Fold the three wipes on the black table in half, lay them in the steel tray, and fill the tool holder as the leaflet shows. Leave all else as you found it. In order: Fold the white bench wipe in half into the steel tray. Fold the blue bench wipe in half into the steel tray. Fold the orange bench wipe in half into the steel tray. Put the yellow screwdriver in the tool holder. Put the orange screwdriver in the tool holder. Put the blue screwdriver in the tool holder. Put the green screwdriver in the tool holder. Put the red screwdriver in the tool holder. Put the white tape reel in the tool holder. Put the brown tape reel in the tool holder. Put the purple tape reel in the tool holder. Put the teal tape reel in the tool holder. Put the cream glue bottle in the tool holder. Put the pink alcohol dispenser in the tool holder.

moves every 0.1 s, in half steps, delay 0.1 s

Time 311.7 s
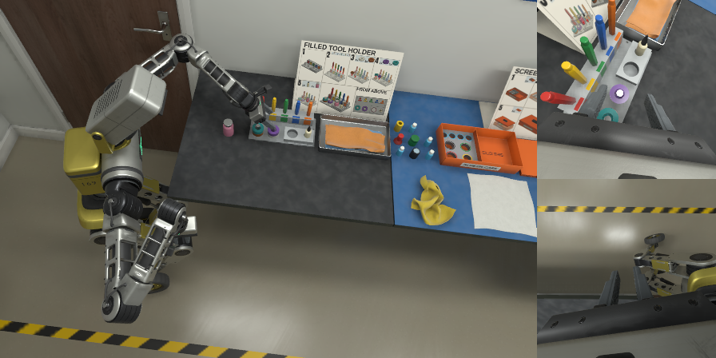C560 R450806365500600500401500488025e418783309 L520820500560580507512500401066e435771546

L414500508498498510500e455490536
L414500508500498510500e457486529
L415500509500498510500
L418504510498498510500
L424508507498498510500
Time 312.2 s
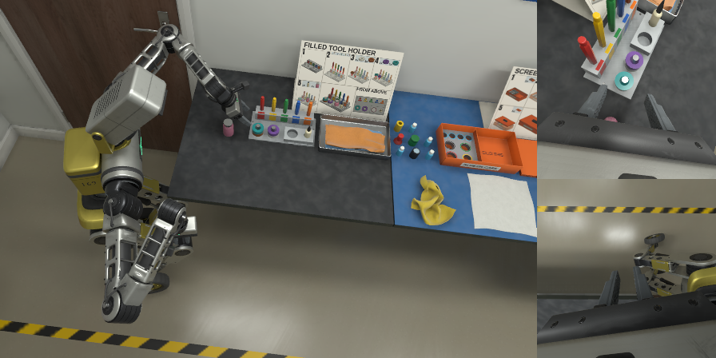C560 R450806365500600500401500488025e418783309 L497820502554584507514500401066e423770555

L435514506499500508500
L447522504499500506500
L460528504
L473532504500500503500
L483530501
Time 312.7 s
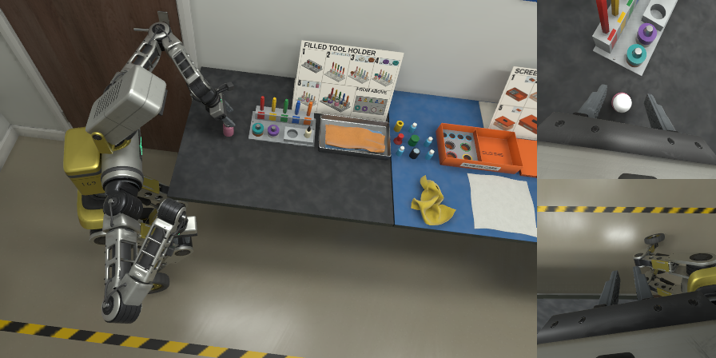C560 R450805365500600500401500488025e418783309 L483826504550586507514500401066e415773559

L490524500
L494518502
L497512503e500496497
Le500494500
hold
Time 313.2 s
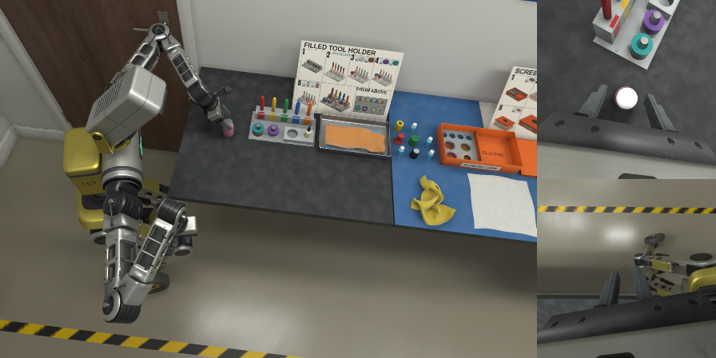C560 R450805365500600500401500488025e418783309 L482830504550586507514500401066e415774560

hold
hold
L500510497501498502500
L500520497
L500530497
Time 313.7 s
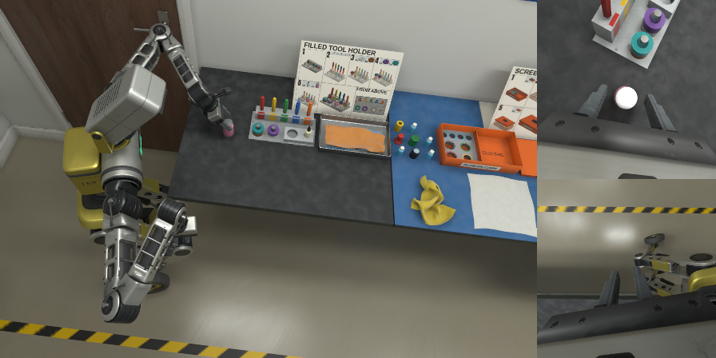C560 R450806365500600500401500488025e418783309 L482832503549587508515500401066e416775559

L500534500500500500494
L500532500
L500528500500500500496
L500522500
L500514500
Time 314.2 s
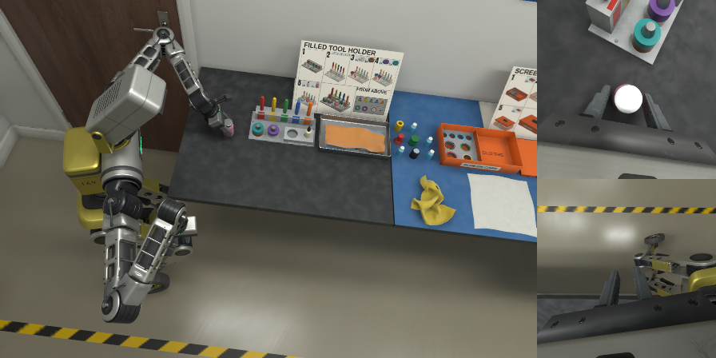C560 R450806365500600500401500488025e418783309 L482840503549587508515500401056e417778559

L500506500
hold
hold
L500500500500500500503
hold
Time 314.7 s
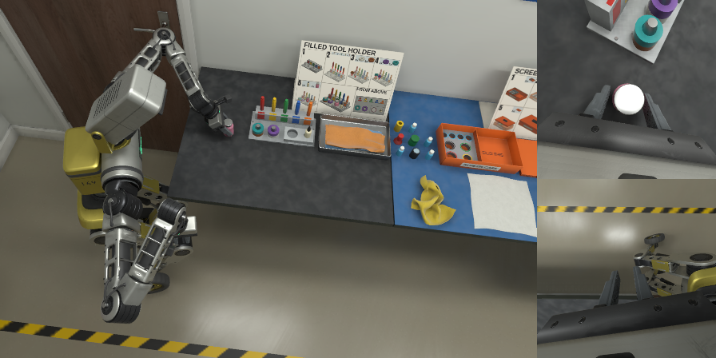C560 R450806365500600500401500488025e418783309 L482841503549587508515500401059e417779559

L500500500500500500495
hold
hold
hold
L500500500500500500492
hold
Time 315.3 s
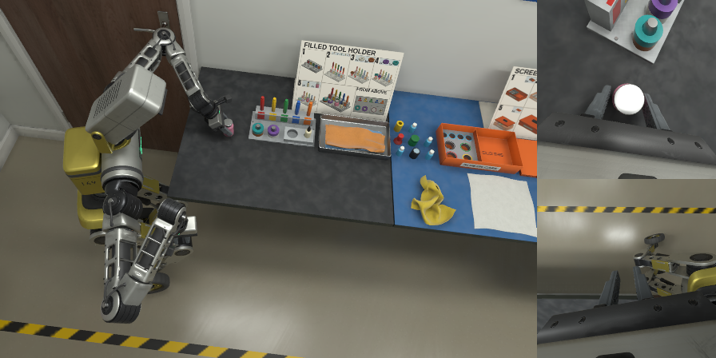C560 R450806365500600500401500488025e418783309 L482841503549587508515500401046e417779559

L500500500500500500492
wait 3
L500500500500500500492
hold
hold
L500496500
L500492500
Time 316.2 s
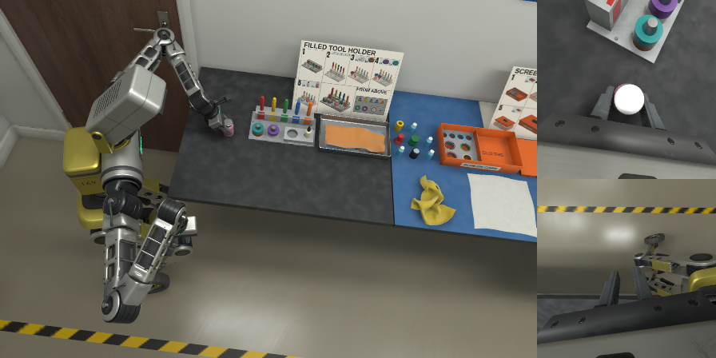C560 R450806365500600500401500488025e418783309 L482841503549587508515500401043e417779559

L500484500
L500476500
L503468500
L506462501
L513458500e502476496
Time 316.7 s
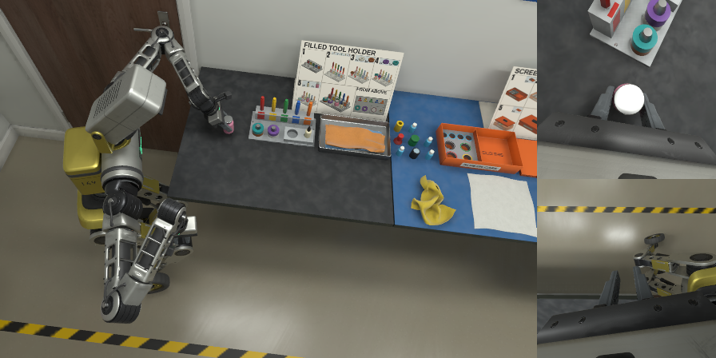C560 R450806365500600500401500488025e418783309 L482834503549587508515500401043e416776559

L520456499e508472491
L532456498
L543460499
L553466499
L560472498
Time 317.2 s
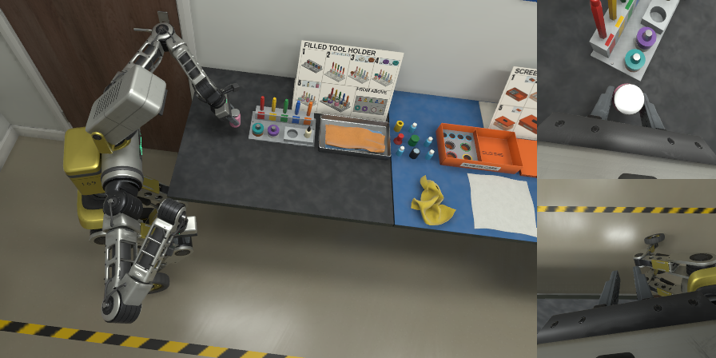C560 R450805365500600500401500488025e418783309 L492823503549587508515500401043e421770556

L564480497
L567488497
L570494498
L570498495
L572498494e541496465
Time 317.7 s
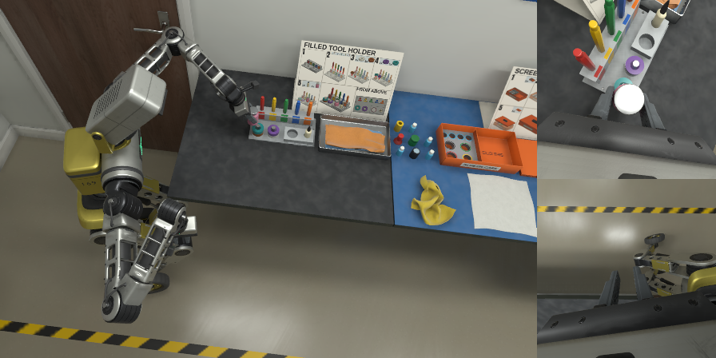C560 R450805365500600500401500488025e418783309 L511820502549587508515500401043e432770548

L573498495e541496462
L573500495e540502460
L572502496
L572502496
L570502495
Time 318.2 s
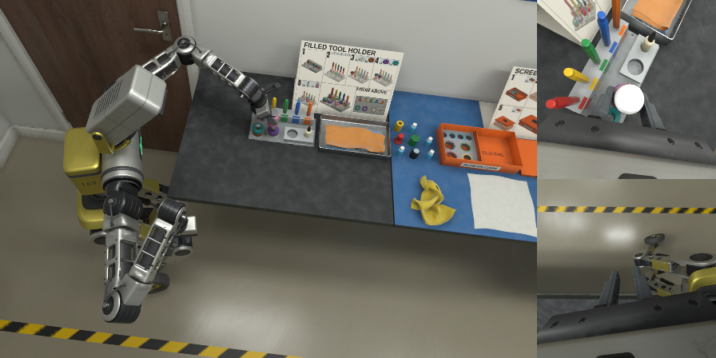C560 R450806365500600500401500488025e418783309 L531820501549587507515500401043e444771536

L566506496
L560514495
L552524497
L540532499
L528534500
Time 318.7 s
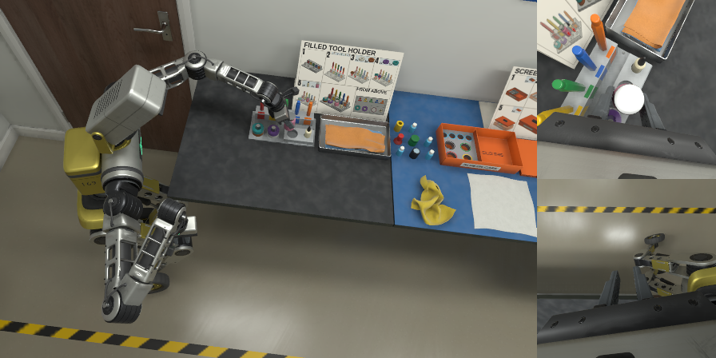C560 R450806365500600500401500488025e418783309 L546825500549587507515500401043e453776523

L518536501
L510532500
L504524499
L503514500
L500508500
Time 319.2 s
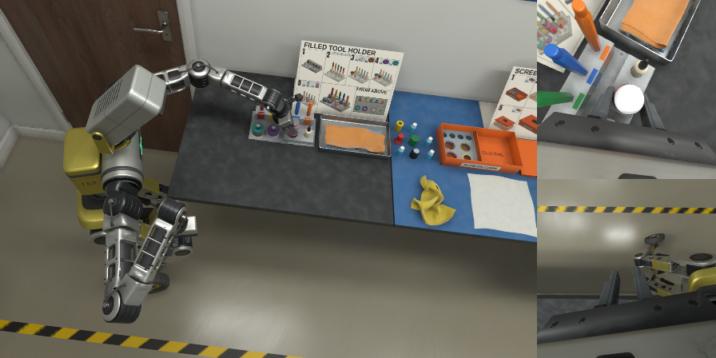C560 R450806365500600500401500488025e418783309 L549833500549587508515500401043e455780520

hold
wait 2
L500500500
L500502500
L500506500
L500508500
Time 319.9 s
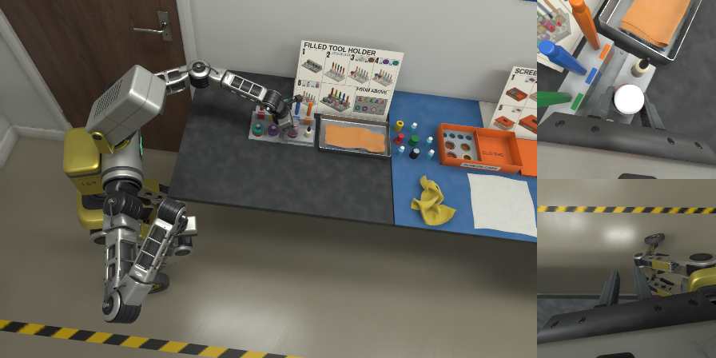C560 R450806365500600500401500488025e418783309 L549834500549587508515500401043e455781520

L500508500
L500510500
L500512500
L500512500
L500510500
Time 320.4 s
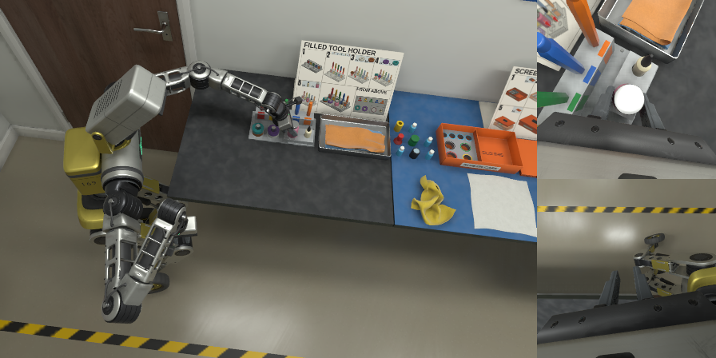C560 R450806365500600500401500488025e418783309 L549837500549587508515500401043e455782520

L500510500
L500510500
L500506500
L500504500
hold
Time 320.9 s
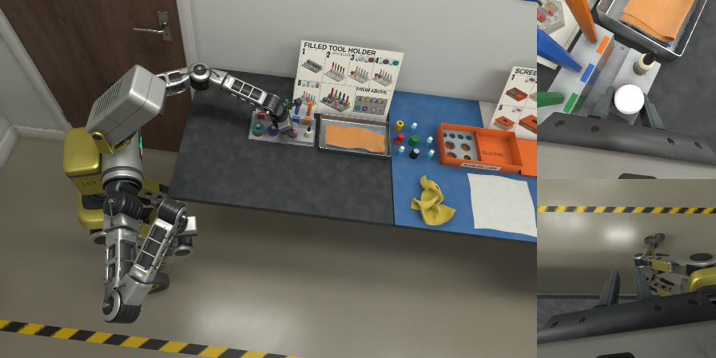C560 R450806365500600500401500488025e418783309 L549839500549587508515500401043e455783520

L500502500
hold
hold
L500502500500500500517
hold
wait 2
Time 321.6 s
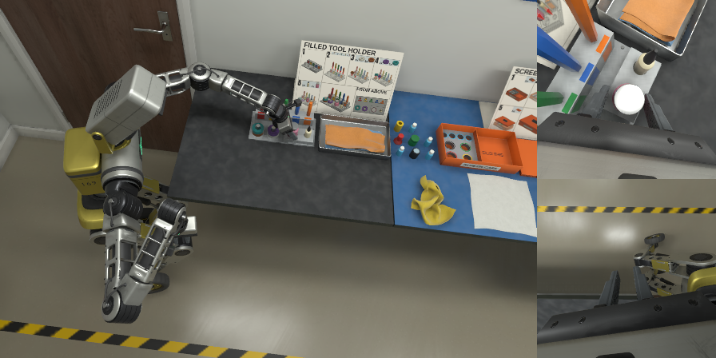C560 R450806365500600500401500488025e418783309 L549839500549587508515500401060e455783520

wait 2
R500500500500500500540 L499494498
R500500500500500500540 L496486498
R500500500500500500540 L494476499
R500500500500500500540 L490468500
R500500500500500500534 L485456497
L481448495
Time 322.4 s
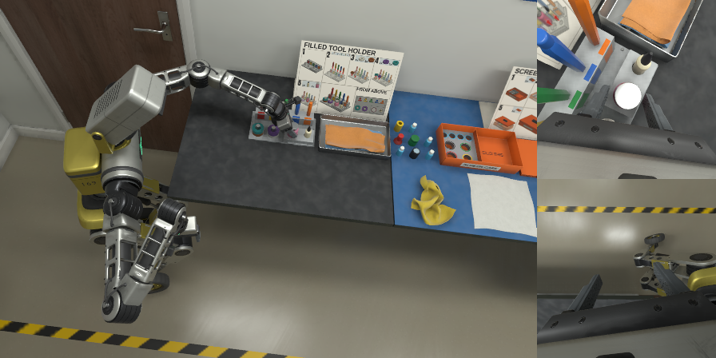C560 R450806365500600500401500488110e418783309 L547833500549587508515500401060e453779523

L475440492
L473436486
L468434479
L463432473498500501540
L461432470498500501540e485452507
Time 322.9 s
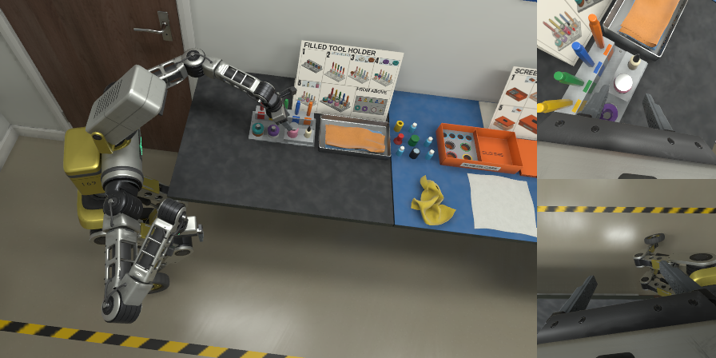C560 R450806365500600500401500488110e418783309 L540816496549587508515500401061e449769528

L457434465501500502536e485456504
L454440462e487464503
L457446463500500500500
L462454469
L469464474
